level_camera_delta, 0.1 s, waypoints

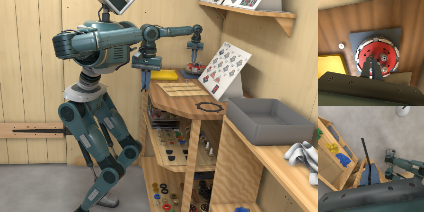R -27 362 1177, 0 100 0, -99 0 17, 4. L 276 441 2151, -1 100 0, 98 0 -22, 8. Base. Camera 1388, 3 35 94, 100 -7 0

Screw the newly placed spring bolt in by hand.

R500500500500500500497 L501501500500603500492 B500500500
